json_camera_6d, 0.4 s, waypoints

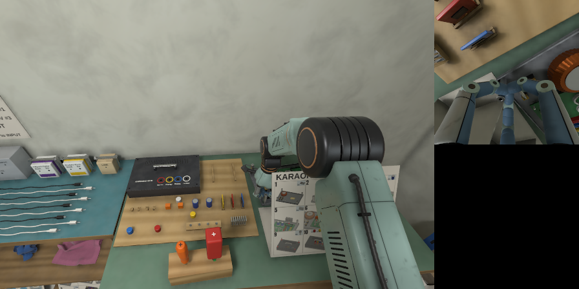R 188 206 853, 1 79 61, 81 -36 46, 0, tips 0 -3 131, 8 4 132, -2 5 132. Base. Camera 762, 0 -75 -66
{"arm": {"position": [0.188, 0.206, 0.853], "rotation": [-0.583, -0.492, 0.646, 0.812, -0.364, 0.456], "gripper": 0.000, "thumb": [0.000, -0.003, 0.131], "index": [0.008, 0.004, 0.132], "middle": [-0.002, 0.005, 0.132]}, "base": [0.000, 0.000, 0.000]}

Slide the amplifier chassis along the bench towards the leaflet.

{"arm": {"position": [0.190, 0.214, 0.844], "rotation": [-0.582, -0.491, 0.648, 0.813, -0.362, 0.456], "gripper": 0.028, "thumb": [0.000, 0.017, 0.111], "index": [-0.021, -0.011, 0.099], "middle": [0.022, -0.012, 0.099]}, "base": [0.000, 0.000, 0.000]}
